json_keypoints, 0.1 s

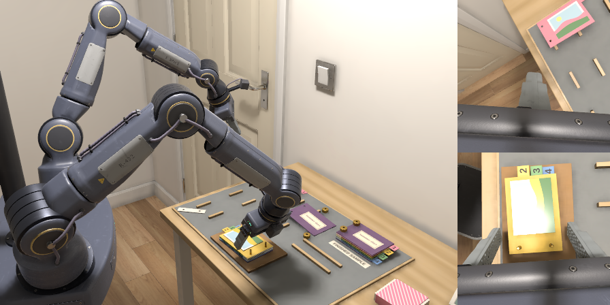R 529 -49 62, -21 45 -87, 91 42 0, 92. L 569 338 193, 41 11 -90, -20 -96 -21, 0. Base. Camera 270 -1051 805, 17 88 -44, 98 -20 -2
{"right": {"points": [553.9, -102.7, 166.7, 477.8, -72.5, 62.6, 579.3, -25.2, 62.4]}, "left": {"points": [519.6, 324.5, 301.0, 567.3, 328.7, 190.5, 571.3, 347.8, 194.7]}, "base": [0.0, 0.0, 0.000]}

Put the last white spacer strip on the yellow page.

{"right": {"points": [553.7, -102.3, 194.4, 477.6, -72.2, 90.3, 579.0, -24.8, 90.1]}, "left": {"points": [519.6, 324.6, 300.9, 567.2, 328.7, 190.4, 571.3, 348.0, 194.7]}}
